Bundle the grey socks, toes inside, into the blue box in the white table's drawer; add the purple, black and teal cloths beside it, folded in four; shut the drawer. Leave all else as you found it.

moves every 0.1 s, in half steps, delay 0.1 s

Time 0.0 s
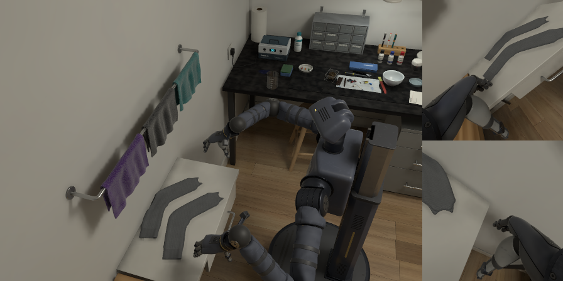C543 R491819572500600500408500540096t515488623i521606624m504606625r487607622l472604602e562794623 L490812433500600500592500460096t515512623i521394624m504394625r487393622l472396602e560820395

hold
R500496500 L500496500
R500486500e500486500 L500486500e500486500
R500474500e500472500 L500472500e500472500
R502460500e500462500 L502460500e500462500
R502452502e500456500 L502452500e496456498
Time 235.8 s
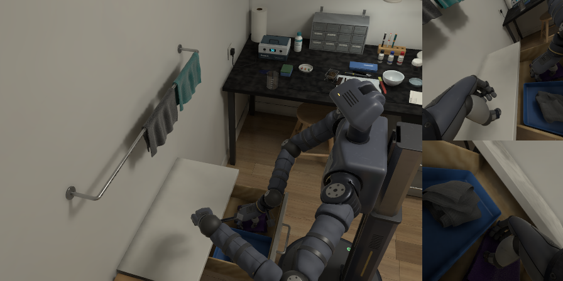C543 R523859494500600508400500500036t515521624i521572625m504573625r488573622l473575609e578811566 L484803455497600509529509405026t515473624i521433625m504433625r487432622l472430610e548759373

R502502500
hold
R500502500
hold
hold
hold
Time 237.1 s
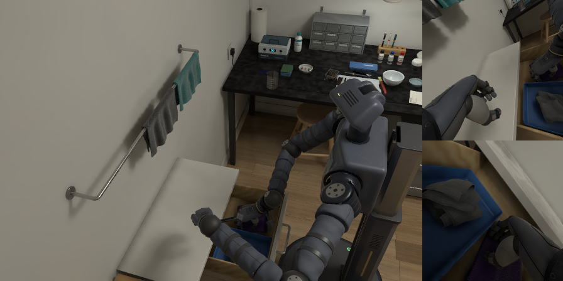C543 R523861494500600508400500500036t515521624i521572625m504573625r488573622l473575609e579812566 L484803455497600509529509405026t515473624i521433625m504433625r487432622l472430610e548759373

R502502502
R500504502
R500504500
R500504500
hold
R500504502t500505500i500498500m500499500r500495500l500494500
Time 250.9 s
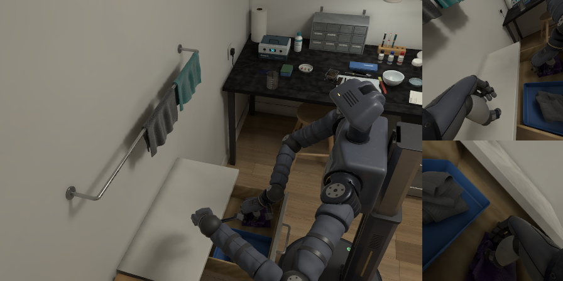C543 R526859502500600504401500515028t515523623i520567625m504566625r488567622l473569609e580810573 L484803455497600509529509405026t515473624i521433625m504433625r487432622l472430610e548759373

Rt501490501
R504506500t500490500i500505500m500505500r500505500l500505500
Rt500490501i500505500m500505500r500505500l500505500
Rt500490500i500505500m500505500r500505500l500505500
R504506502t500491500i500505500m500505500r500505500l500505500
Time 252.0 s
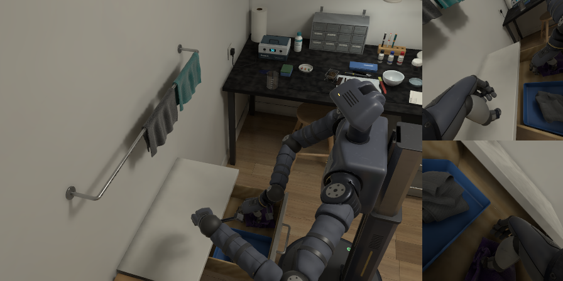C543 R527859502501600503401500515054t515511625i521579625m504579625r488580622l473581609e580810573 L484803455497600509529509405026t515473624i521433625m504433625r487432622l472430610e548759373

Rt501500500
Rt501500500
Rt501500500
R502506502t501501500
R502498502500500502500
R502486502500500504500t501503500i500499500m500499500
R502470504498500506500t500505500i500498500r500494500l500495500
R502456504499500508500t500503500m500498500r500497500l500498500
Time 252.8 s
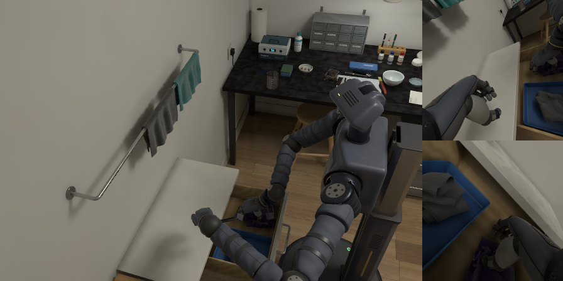C543 R527857502499600504401499515051t516513624i521579625m504579625r488579622l473581609e580810574 L484803455497600509529509405026t515473624i521433625m504433625r487432622l472430610e548759373

R501452508497500508500t500506500i500497500r500495500l500495500
R499452510492500507500t501516497i500492499m501495499r500496500l500496500e496486522
R499456512492500507500t500502500i500499500m500499500r500498500l500498500e498484526
R497462514492500507500t500508499i500495500m500496500r500497500l500497500
R497470512494500504500t499495501i500501501m500499501r500502500l500502500
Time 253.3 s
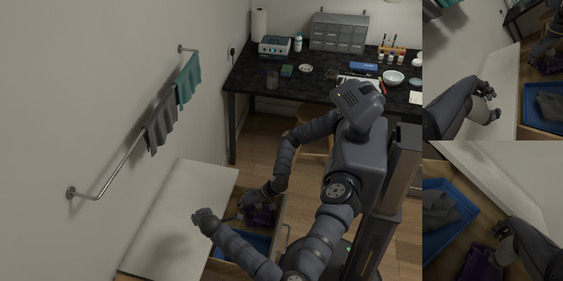C543 R527844505492600498402492515036t516523624i521573625m504575625r488573622l473575609e580807579 L484803455497600509529509405026t515473624i521433625m504433625r487432622l472430610e548759373

R499480510496500502500t499496501
R500490504
Ri500501500
Rt500499500
hold
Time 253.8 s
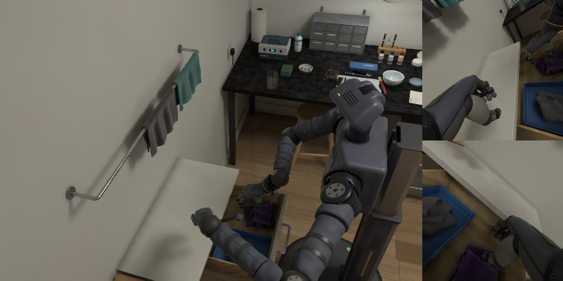C543 R526841506491599496402491516040t515519625i521574625m504574626r488575622l473577609e581806581 L484803455497600509529509405026t515473624i521433625m504433625r487432622l472430610e548759373

Rl499499500
R500498500500494498500
R502498500502486496500t500501500m500499500r500499500l500499500
R502496502504478494500i500499500l500499500
R504496502504472494500t500502500i500498500m500498500r500498500l500498500
R506496502503468492500t500505499i500497499m500498499
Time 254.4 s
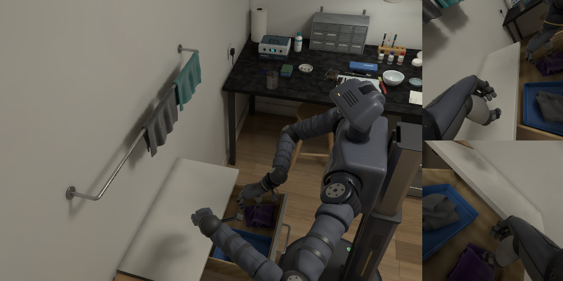C543 R527841506496600497400496498037t515521625i521573625m504573626r488573622l472575609e580803584 L484803455497600509529509405026t515473624i521433625m504433625r487432622l472430610e548759373

R506498502503468492500t500502500i500498500m500498500r500498500l500498500
R504498502503468492500t500505499i500498500m500498500l500499500e490472525
R504498502503468492500t500501500r500498500l500498500
R506498502503468492500t500505500i500498500l500499500
R506500502503468492500t500500501m500499500r500498500l500498500
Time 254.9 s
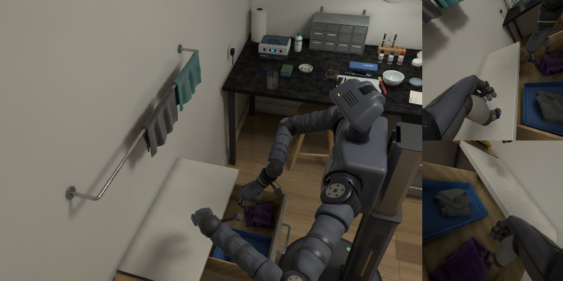C543 R529840507504600501405504468029t515526624i521570625m504570625r488571622l473573609e578797590 L484803455497600509529509405026t515473624i521433625m504433625r487432622l472430610e548759373

R506500504503468492500t500503500i500498500m500498500l500499500
R506500504505470492500t500499500i500501500m500499500l500499500
R506500502506468494500i500499500m500499500r500499500l500499500
R506502502506468494500t500499500i500501500r500499500
R508502503506468494500i500498500m500499500l500499500
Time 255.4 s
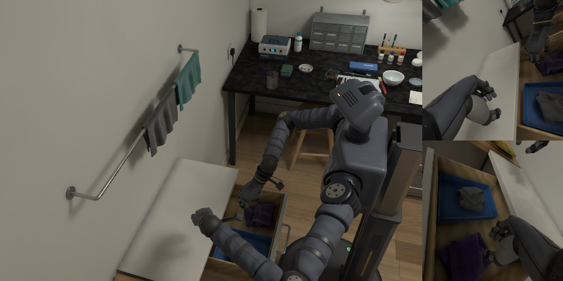C543 R531840508509599508419512442028t515526624i521569625m504569625r488569622l473571609e576791593 L484803455497600509529509405026t515473624i521433625m504433625r487432622l472430610e548759373

R508504503506468494500t500501500m500498500r500499500l500498500
R508504505506468494500t500505499m500499500e489474507
R508506505506468494500t500501500i500498500m500499500r500498500
R509506507506468496500t500504499m500499499
R509508507506468496500t500500501m500499500l500499500
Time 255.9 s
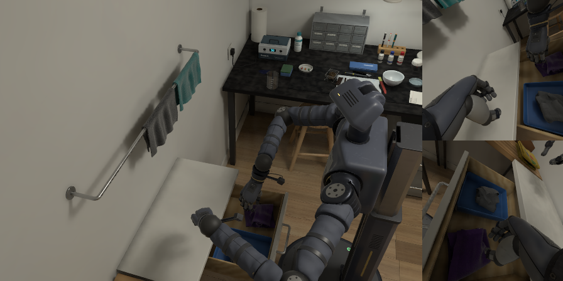C543 R533842509511598517441520421022t515529624i521566625m504567625r488567622l473569609e573785594 L484803455497600509529509405026t515473624i521433625m504433625r487432622l472430610e548759373

R509508509506468494500t500503500i500498500m500499500
R511510509506468494500t500499500i500499500r500499500l500499500
R511510511508468495500t500499500m500499500l500499500
R511512513508470495500
R516518521510470495500
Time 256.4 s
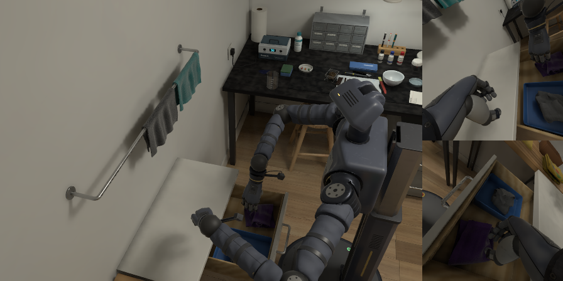C543 R536844512509596525465527410021t515529624i521565625m504566625r488566622l473568609e571782594 L484803455497600509529509405026t515473624i521433625m504433625r487432622l472430610e548759373

R518522527512470497500
R516524531512472497500
R516524529510476497500
R514520523508482497500
R509516517506488498500
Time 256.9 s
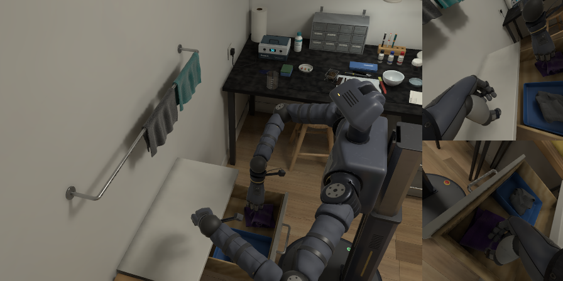C543 R540850520505593536488536408022t515528624i521565625m504565625r488566622l473568609e571781595 L484803455497600509529509405026t515473624i521433625m504433625r487432622l472430610e548759373

R505508510504494500500
hold
R500500500500500500500
R500500500
hold
R502504500
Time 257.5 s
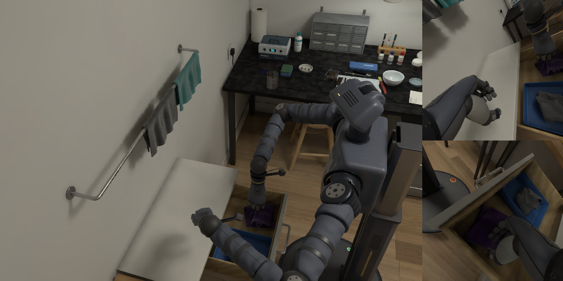C543 R540852521504593537490537408022t515528624i521565625m504565625r488566622l473568609e572782595 L484803455497600509529509405026t515473624i521433625m504433625r487432622l472430610e548759373

R500508500
R500512500
R500512500
R500512500
R500510500
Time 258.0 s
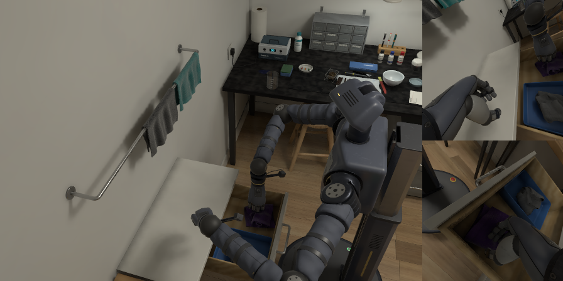C543 R540854521504593537490538408022t515528624i521565625m504565625r488566622l473568609e572783595 L484803455497600509529509405026t515473624i521433625m504433625r487432622l472430610e548759373

R502510500
R502512500
R500512500e498500498
R500512500
R500510500
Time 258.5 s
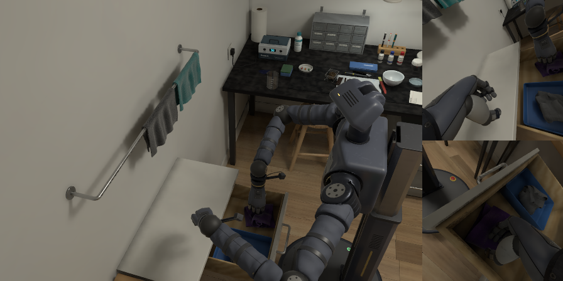C543 R540857521504593537490537408021t515528624i521565625m504565625r488566622l473568609e572784594 L484803455497600509529509405026t515473624i521433625m504433625r487432622l472430610e548759373

R500512500
R500512500
R500512500
R500510502i500501501
R500500500i500502501m500502501
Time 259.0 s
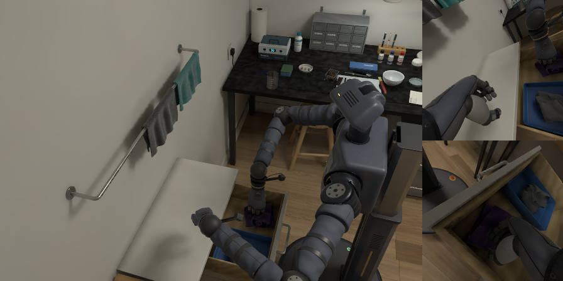C543 R540859521504593537490537408020t515528624i521563625m504564624r488565621l473568609e572785594 L484803455497600509529509405026t515473624i521433625m504433625r487432622l472430610e548759373

R500498502i500503501r499502500
Rm499503502
Ri500504500
hold
Ri500504501m500503501
Rt500499500i500505501m500504501r500502501l500501500
R496502496498502500500r500503501
R491502491494504500500t500497500i500507501m500506501r500505500l500503500
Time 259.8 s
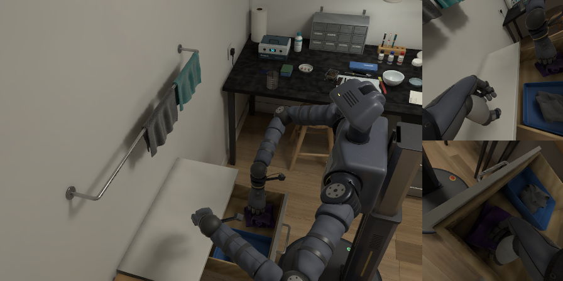C543 R540859521504593537490537408022t515528624i521565625m504565626r487566622l473568609e572785594 L484803455497600509529509405026t515473624i521433625m504433625r487432622l472430610e548759373

R487504487490506501500t500497500i500507501m500507500
R483506485486508501500t500497500i500508501m500507500r500505500l500503500
R485506489484508501500t500497500i500508500m500507500r501505500l500503500
R489506493484508503500t500497500i500509500m500508501r501505500l500503500
R490506495484508503500t500497500i500509500m500508501r500505500
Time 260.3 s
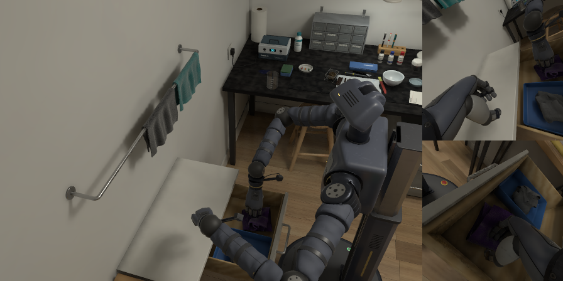C543 R537859517505597526484526405032t515524624i521570625m504571625r488572621l473573609e575787595 L484803455497600509529509405026t515473624i521433625m504433625r487432622l472430610e548759373

R492506497484506503500t500497500i500509501m500508501r500505500l500503500
R494508496484506503500
R494508498484506503500t500498500i500507501r500502501
R494508498484506503500
R494510498484506503500t501498500l500501500
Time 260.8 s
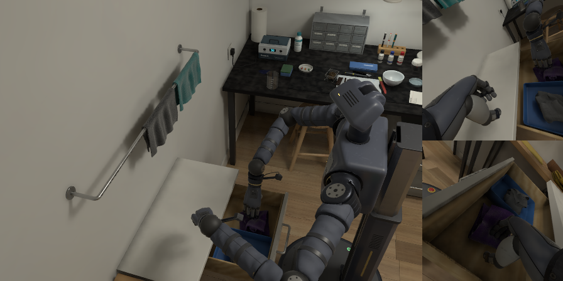C543 R535860516502599511478511403042t514520624i521577626m504577625r488578622l473576609e580790598 L485803455497600509529509405026t515473624i521433625m504433625r487432622l472430610e548759373

R496510498484504503500i500504500
R496510498484504503500t500498500m500502501r499500500l500502500
R496510500486504503500t500499500
R498510500488504503500i500502500r499499500
R498510500490504503500m500501501
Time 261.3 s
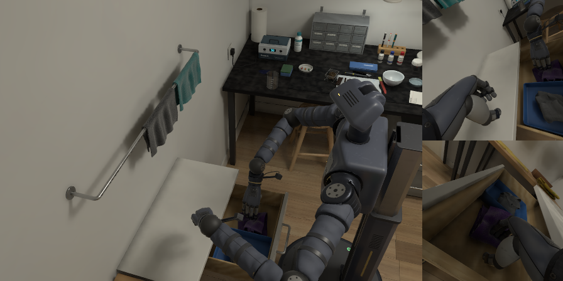C543 R534861515499600496474496403045t515518624i521578625m504578625r487578622l473578609e585794601 L485803455497600509529509405026t515473624i521433625m504433625r487432622l472430610e548759373

R498508500494502502500i500501500r500499499
Rm499500501r500499499
Ri500501500
R500506502500502498500r500499500
Ri500500501
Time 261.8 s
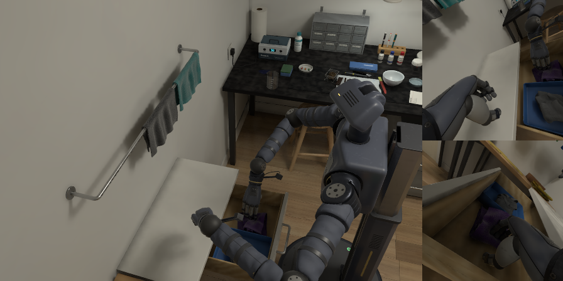C543 R534861514497600491474491404043t515518624i521577625m504577625r487577621l473578609e587794601 L485803455497600509529509405026t515473624i521433625m504433625r487432622l472430610e548759373

Rm500500501
Rt500501500i500498500m500498500r501498500l499499500
R498508500500500500500t500505500r500494500l499495500
R498510500498500500500t500502500i500496500m500497500r500498500l500498500
R500510502496500500500t500506499i500495500m500498500r500495500l500495500
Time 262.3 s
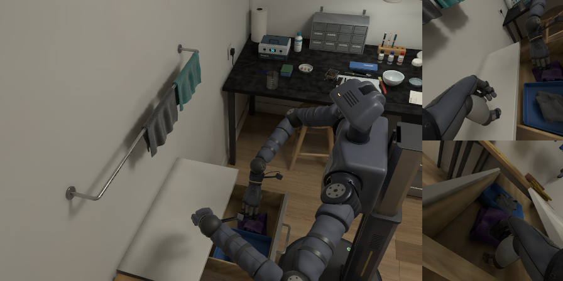C543 R534862514497599490473489404039t515521624i521575625m504575625r487573621l472575609e587795601 L485803455497600509529509405026t515473624i521433625m504433625r487432622l472430610e548759373

R500510502494500500500t500501500i500498500m500498500r500499500l500499500
R498512502494500500500t500504500i500497500m500499500r500496500l500496500
R498512502496500502500t501511498i500493499m500497500r500496500l500497500
R498510502496502502500t500501500i500499500m500501501r500497500l500498500
R498510502496502500500t500508498i500494499m500498500r500496500l500497500
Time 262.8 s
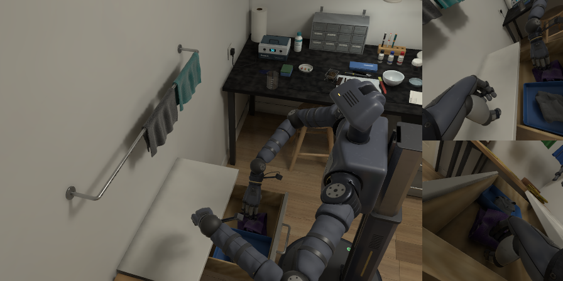C543 R533862513495598483474483405026t516529623i521571625m504571624r487570621l472571609e590797602 L485803455497600509529509405026t515473624i521433625m504433625r487432622l472430610e548759373

R498510500496500500500t499497501i500498500m500499501r500498500l500499500
R498508498496500500500t499500501i500496500m500497501r500496500l500497500
R498508498m500497501
R498508498498500500500t500502501i500497501m500497501r500496500l500495500
R498508498498500500500t500503501i500497501m500497501
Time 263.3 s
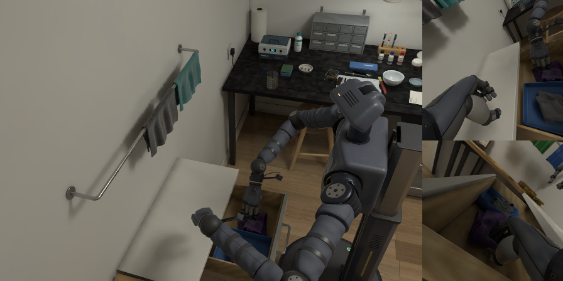C543 R533862512494597478474478406021t515529624i521566625m504565624r488564621l472567609e591798601 L485803455497600509529509405026t515473624i521433625m504433625r487432622l472430610e548759373

R498508498498500500500t500504500i500496500m500497501r500495500l500495500
R498508496t500504500i500495500m500496501
R498506496t500506500i500495500m500496501r500495500l500495500
R498506496i500496500m500496500
R498506496t500505498i500498499m499500500r500496500l500496500
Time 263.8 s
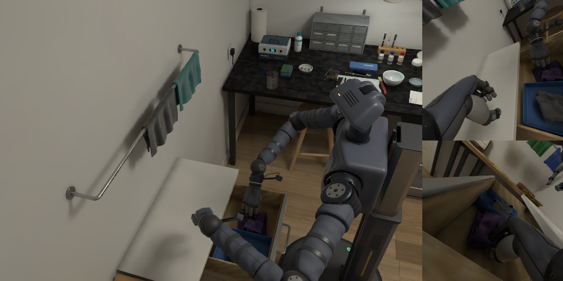C543 R532862510493597477474476406012t515533625i521560626m504560625r488559622l472560609e591799600 L485803455497600509529509405026t515473624i521433625m504433625r487432622l472430610e548759373

Rt502522492i499490496m500495498r500495500l500496500
R500506500t504534485i499484494m500492497
R500506500t505534484i499482493m500491497
Ri499483493m500492497
Rt505528487i498485494
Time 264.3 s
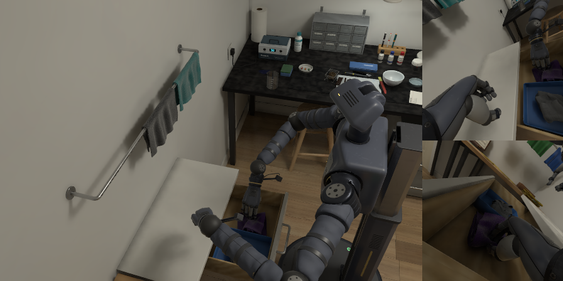C543 R532861510493597477474476406005t513538624i522558625m504559624r487554622l473555609e590799600 L484803455497600509529509405026t515473624i521433625m504433625r487432622l472430610e548759373

Rt507536480i498480491m501490496
Rt508540477i498478490m501489495
Rt507540476m501488495
Rl500499500
Ri497478490r500498500
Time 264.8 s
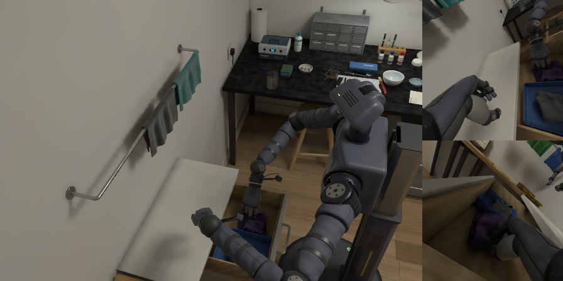C543 R532861510493597477474476406003t513539623i521557625m504559625r487554622l473555609e590799600 L485803455497600509529509405026t515473624i521433625m504433625r487432622l472430610e548759373

Ri498477490
Rt508540476m501487495
hold
Rl500499500
R502506502
R502500500
R500490498e492488505
R500480498m500487494
